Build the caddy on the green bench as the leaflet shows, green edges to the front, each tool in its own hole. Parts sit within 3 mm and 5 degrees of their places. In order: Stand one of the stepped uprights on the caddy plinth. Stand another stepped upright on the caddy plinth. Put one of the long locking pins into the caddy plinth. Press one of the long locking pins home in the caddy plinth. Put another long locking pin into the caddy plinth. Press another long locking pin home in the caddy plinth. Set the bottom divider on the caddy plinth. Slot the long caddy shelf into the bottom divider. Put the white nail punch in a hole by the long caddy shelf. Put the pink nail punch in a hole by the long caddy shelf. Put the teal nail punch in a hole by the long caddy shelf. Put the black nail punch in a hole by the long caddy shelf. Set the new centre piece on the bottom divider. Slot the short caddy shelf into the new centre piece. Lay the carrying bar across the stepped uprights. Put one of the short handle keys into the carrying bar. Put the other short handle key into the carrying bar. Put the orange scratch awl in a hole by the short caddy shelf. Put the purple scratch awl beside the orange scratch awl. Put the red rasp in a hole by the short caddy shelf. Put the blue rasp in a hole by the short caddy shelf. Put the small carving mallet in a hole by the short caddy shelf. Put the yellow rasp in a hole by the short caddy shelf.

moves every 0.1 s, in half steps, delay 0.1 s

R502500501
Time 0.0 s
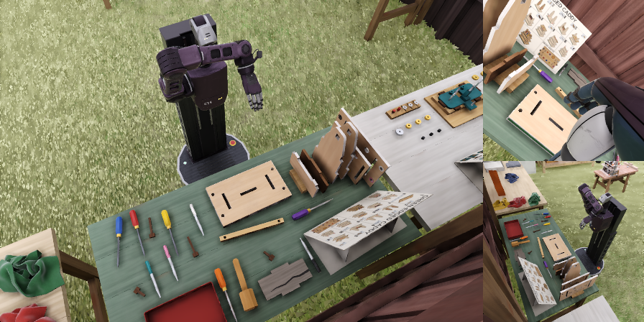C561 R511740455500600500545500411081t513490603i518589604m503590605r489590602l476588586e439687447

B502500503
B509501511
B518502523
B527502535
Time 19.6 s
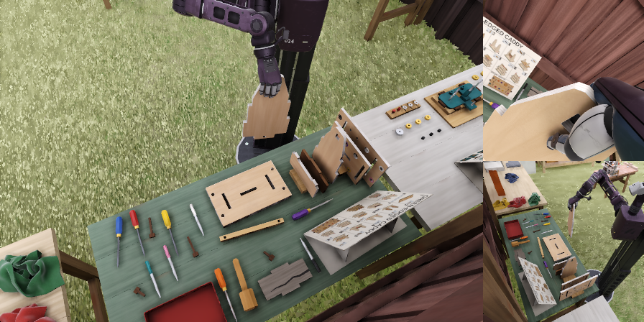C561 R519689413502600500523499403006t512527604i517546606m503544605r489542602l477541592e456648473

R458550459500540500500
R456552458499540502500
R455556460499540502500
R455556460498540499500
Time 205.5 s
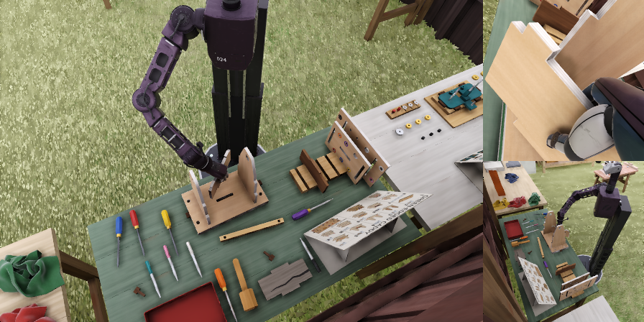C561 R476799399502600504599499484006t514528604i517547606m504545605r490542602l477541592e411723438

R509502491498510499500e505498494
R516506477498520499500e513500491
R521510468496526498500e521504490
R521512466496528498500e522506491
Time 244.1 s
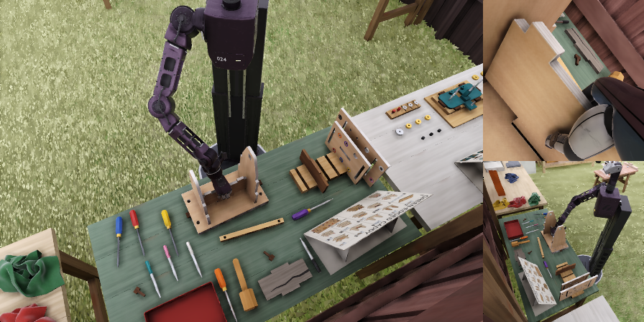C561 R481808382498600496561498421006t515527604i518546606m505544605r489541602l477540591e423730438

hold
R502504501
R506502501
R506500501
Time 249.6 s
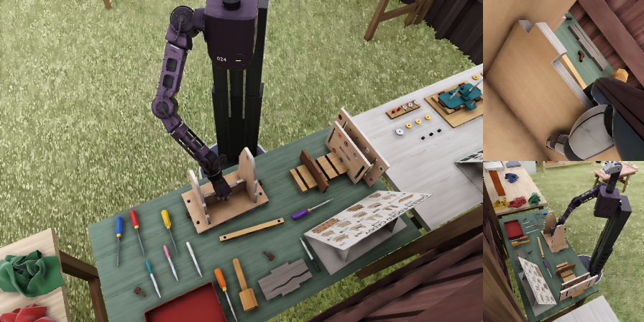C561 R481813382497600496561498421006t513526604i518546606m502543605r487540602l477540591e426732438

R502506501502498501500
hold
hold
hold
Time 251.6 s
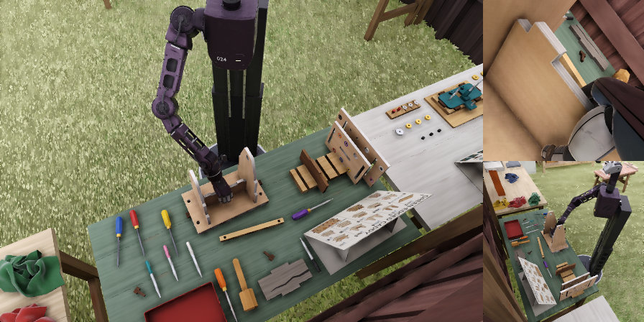C561 R481813382497600497562499421036t513513604i518563605m503561605r487560602l476560592e426732438

Rt500503500
R502490501t500502500r501501500
R502466501m501500500
R502438501
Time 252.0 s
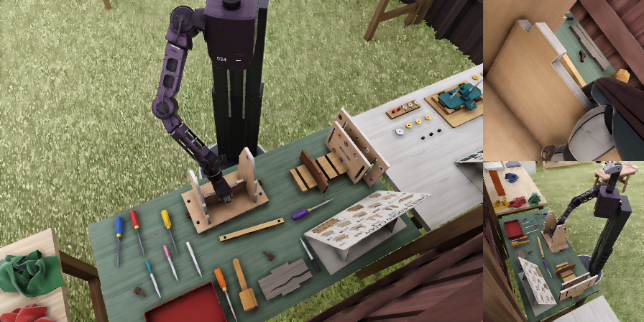C561 R481812382497600497562499421034t513516605i517563606m503562605r489563602l476565592e424731437

R502414501
R497404510
R486414533
R479432552
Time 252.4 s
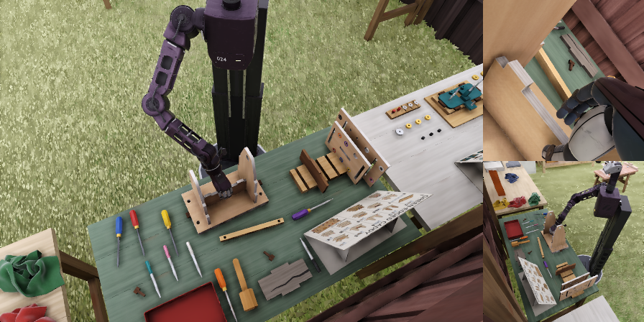C561 R480793384497600496562499421034t513516605i517563606m504562605r489563602l476565592e414724438

R476454557e443480525
R480472548
R491488527
hold
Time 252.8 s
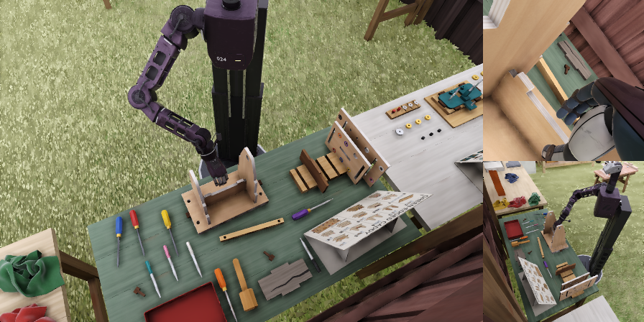C561 R475786393497600496562499421034t513516605i517563606m504562605r489563602l476565592e405722442

hold
hold
hold
R499500502
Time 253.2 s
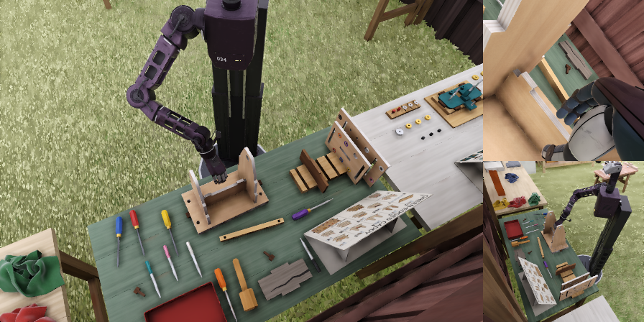C561 R475786393497600497562499421034t513516605i517563606m504562605r489563602l476565592e405722442

hold
hold
hold
R500510522496494504500
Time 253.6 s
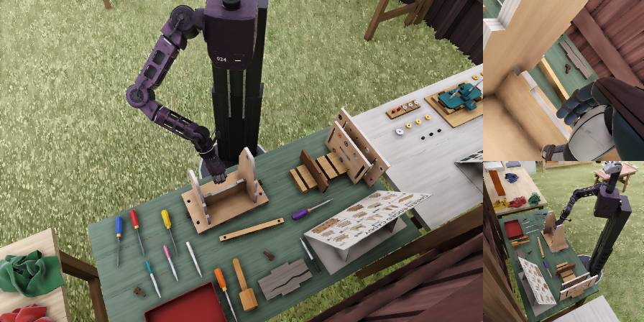C561 R475787393497600497562499421034t513516605i517563606m504562605r489563602l476565592e405722442

R496518547493488510500
R493528572488482514500
R493530581485478517500t500499500i500501500m500501500r500501500
R496532585483474516500
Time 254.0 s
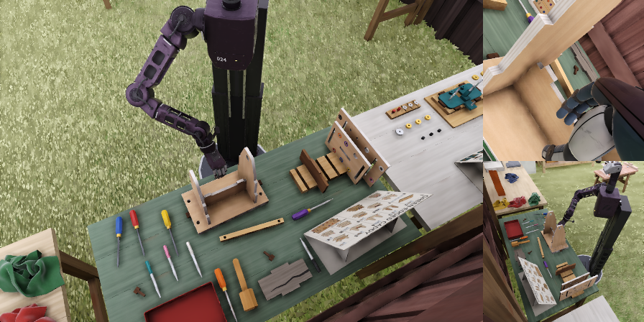C561 R473791405490599489570499429034t513516605i517563606m504562605r489563602l476565592e402725449

R495530582480474517500t500498500i500502500m500502500r500502500l500502500
R495528573481476515500e487518545
R495526569479476514500e488516541
R498520562479474514500
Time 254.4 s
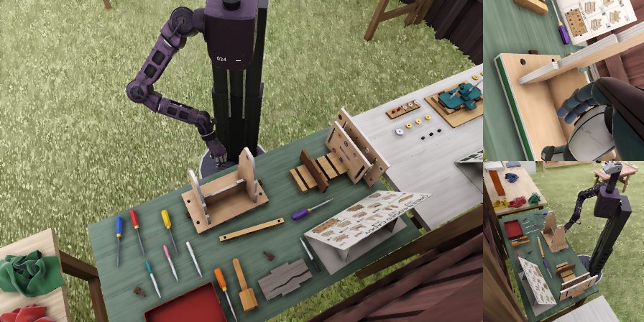C561 R472797419483595473582499442037t513514605i517564606m504564605r489565602l476567592e400730458

R500518554480476513500
R500512540482480509500
R501510530486486506500
R501504516491492504500
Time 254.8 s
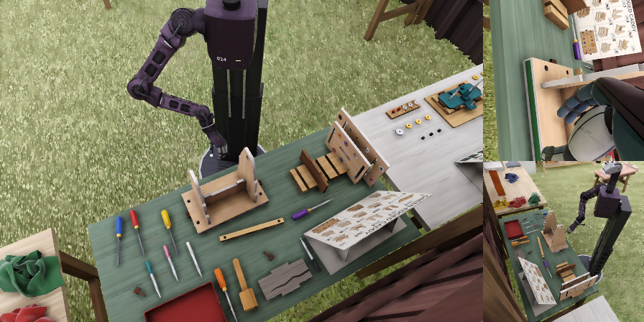C561 R471799428481589458589498455038t513514605i517565606m504564605r489565602l476567592e398732465

hold
hold
hold
hold
hold
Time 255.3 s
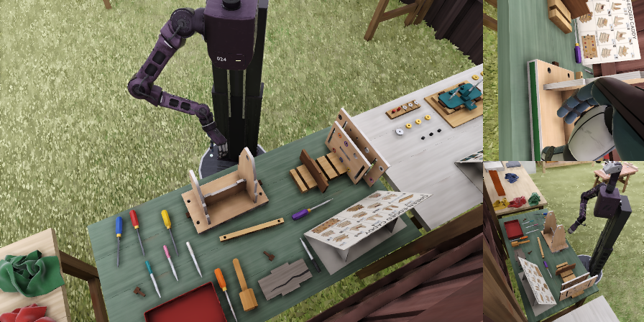C561 R471799428481588457590498456038t513514605i517565606m504564605r489565602l476567592e398732465

R503500499
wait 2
B499502503
B496508511
B491517522
B486527534
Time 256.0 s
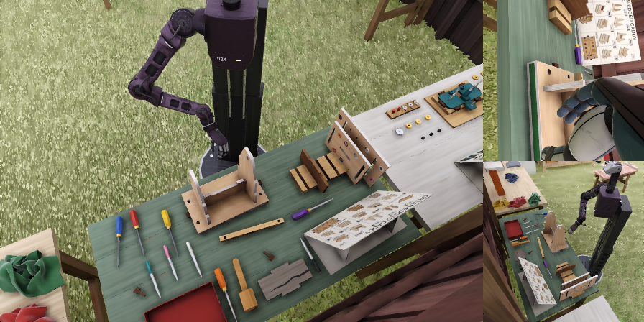C561 R475800428482588457591498458038t513514605i517565606m504564605r489565602l476567592e404733463

B482535545
B478542554
B473548562
B470553569
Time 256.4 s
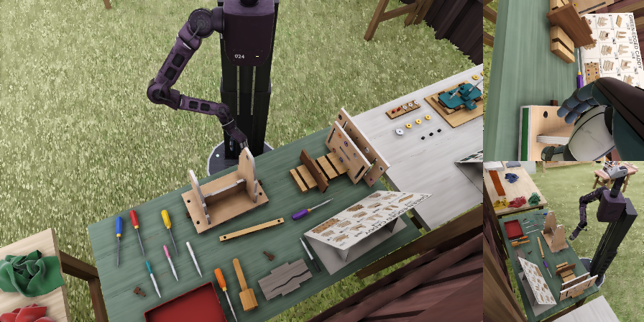C561 R503800433488588455596498471038t513514605i517565606m504564605r489565602l476567592e429733457

R501498503500500500500 B468556574
B467558577
B466559578
B467558576
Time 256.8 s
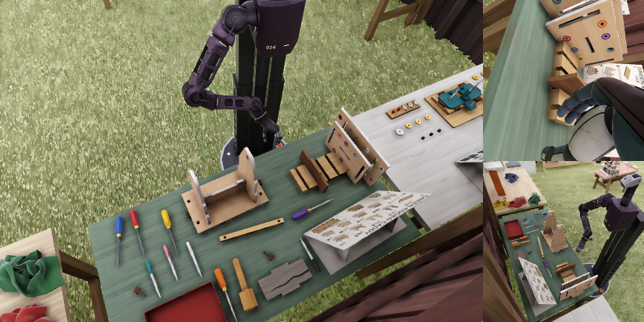C561 R549799452500588453600498496038t513514605i517565606m504564605r489565602l476567592e467732456

B469556573
R498500504 B471553569
B474548563
B477542555
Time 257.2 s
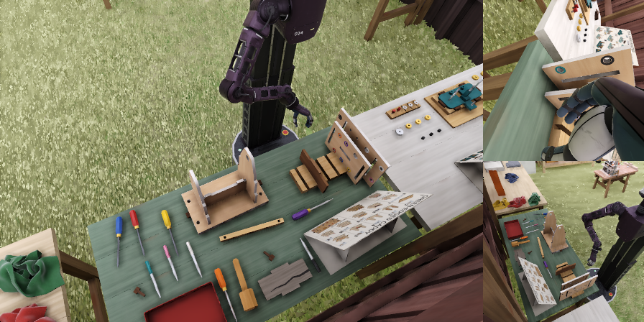C561 R579799473509588454599498515038t513514605i517565606m504564605r489565602l476567592e501732463

B481534544
B486526534
B491518523
B496509511
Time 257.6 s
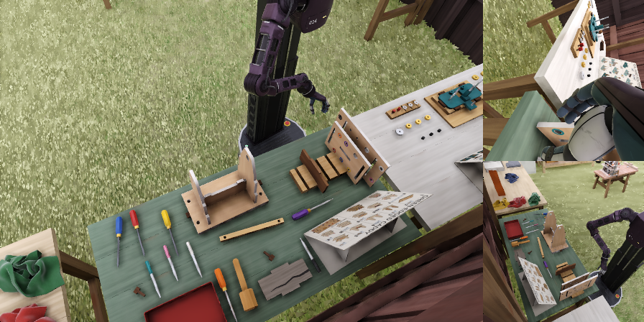C561 R596799491514588455596498527038t513514605i517565606m504564605r489565602l476567592e518732469

hold
hold
hold
hold
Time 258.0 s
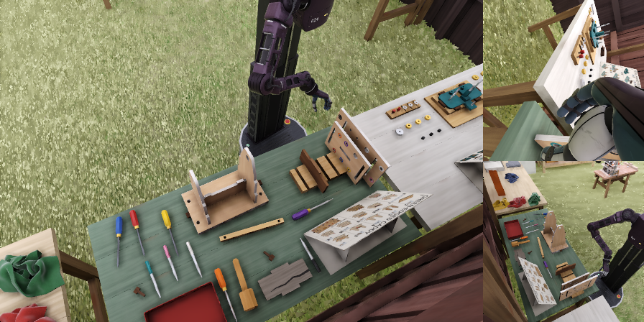C561 R597800491515588456596498528038t513514605i517565606m504564605r489565602l476567592e518732469

hold
hold
hold
hold
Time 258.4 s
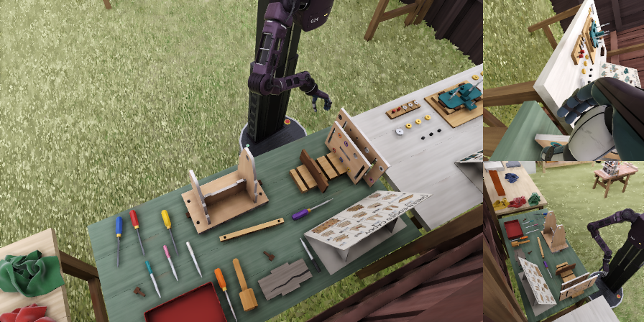C561 R597799492515588456596498528038t513514605i517565606m504564605r489565602l476567592e518732469

R504512504492496503500
R507524508483494503500
R512536508472490502500
R513538506468488502500
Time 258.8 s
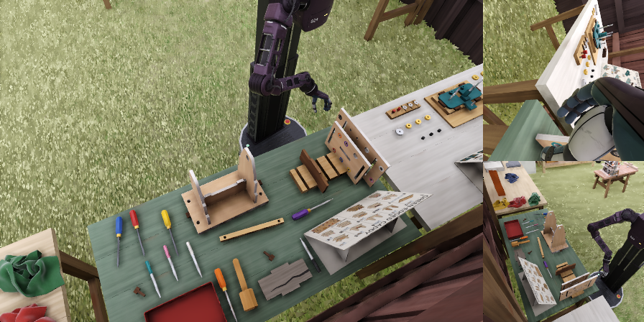C561 R598803492515585450595501531038t513514605i517565606m504564605r489565602l476567592e521736472

R514536503466486501500
R513530500464488500500
R516522495463488497500
R517516493464488496500
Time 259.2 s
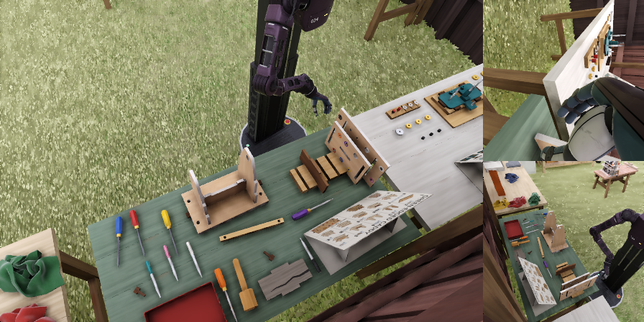C561 R601809491520571432592510538038t513514605i517565606m504564605r489565602l476567592e525741477

R521508490464488496500e522514513
R521502490465488494500e521512511
R521494486464488491500e518508509
R520490483464490491500e516506508
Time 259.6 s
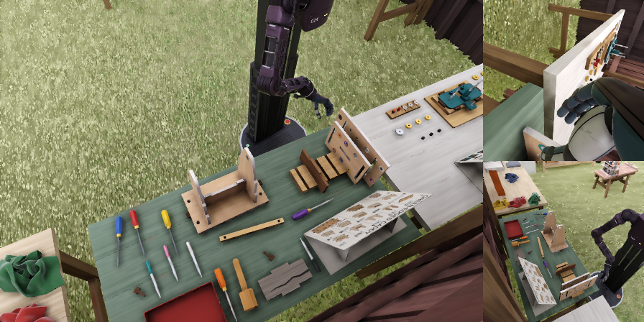C561 R605809488530548418589517543038t513514605i517565606m504564605r489565602l476567592e529744480

R520484483467490490500
R520478483467490490500
R514478485471494490500
R509482487478496491500
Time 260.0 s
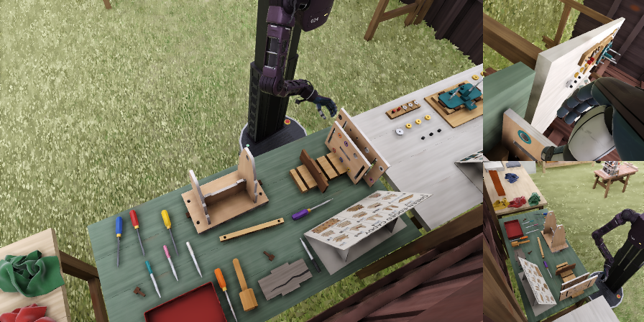C561 R609805485538529412587520544038t513514605i517565606m504564605r489565602l476567592e532744480

R505488494
hold
hold
hold
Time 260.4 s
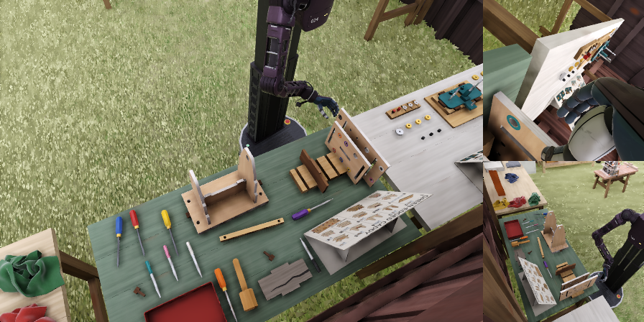C561 R609803483540521411588521544038t513514605i517565606m504564605r489565602l476567592e532744480

R513502488497498501500
R523504476497496501500
R530506463
R529508456
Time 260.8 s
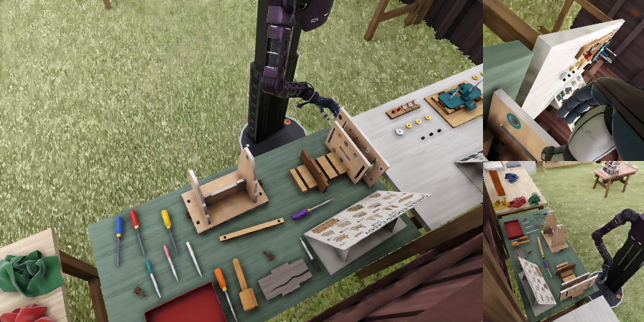C561 R612803480541520411587522545038t513514605i517565606m504564605r489565602l476567592e534744479

R526510453
R524510452
R522510455e522492487
R521508462e522492487
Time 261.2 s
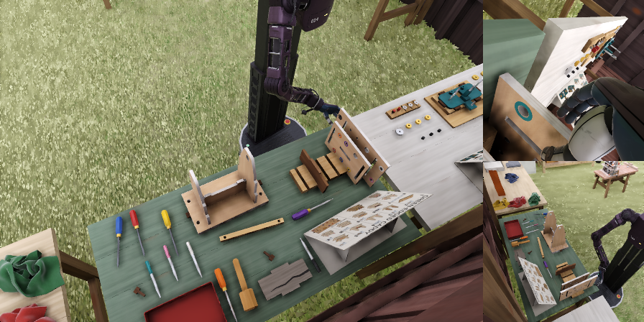C561 R617806470541520411587521545038t513514605i517565606m504564605r489565602l476567592e538742477

R513506478
hold
hold
hold
